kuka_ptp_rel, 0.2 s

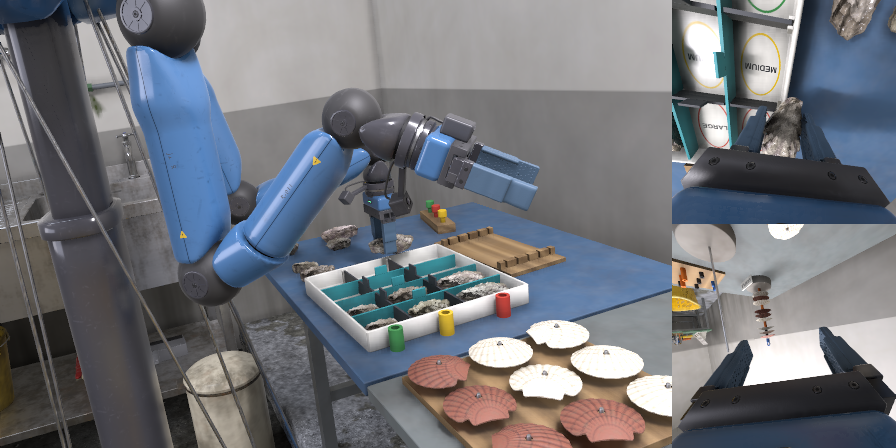R joints 32 -6 142 1 -72 0, 459 -452 327, 77 -47 -43, 53 85 0, 94. L joints -2 6 103 0 -109 9, 463 204 69, -1 1 -100, -12 99 1, 47. Torso joints 697. Base. Camera 104 -1099 501, 18 95 -26, 97 -22 -13

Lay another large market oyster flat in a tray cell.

L: PTP_REL {A1 -6.13, A2 4.64, A3 -5.28, A4 -0.16, A5 0.86, A6 6.56}
L: GRIP(43.1)
